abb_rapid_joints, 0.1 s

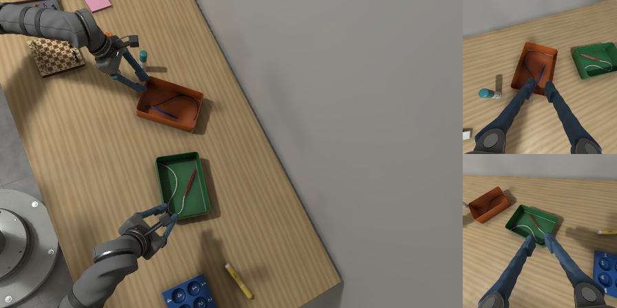R joints 43 41 -32 104 -151 86 -17, 663 -218 177, 60 36 -72, 49 -87 -2, 22. L joints 49 34 -38 94 75 -90 -143, 698 196 152, 56 -27 -78, -44 -90 0, 22. Camera 530 -377 1186, 33 25 -91, 92 -31 24
T_ROB_R: MoveAbsJ [42.6,41.1,-31.8,103.7,-150.7,86.0,-17.4], vmax, fine, tool0;
T_ROB_R: g_MoveTo 22.0;
T_ROB_L: MoveAbsJ [49.0,34.0,-38.0,94.0,75.2,-90.2,-143.5], vmax, fine, tool0;
T_ROB_L: g_MoveTo 22.0;

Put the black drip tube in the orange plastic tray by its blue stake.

T_ROB_R: MoveAbsJ [42.7,41.1,-31.8,103.7,-150.8,86.1,-17.4], vmax, fine, tool0;
T_ROB_L: MoveAbsJ [49.7,35.3,-37.8,95.8,77.7,-92.4,-141.9], vmax, fine, tool0;
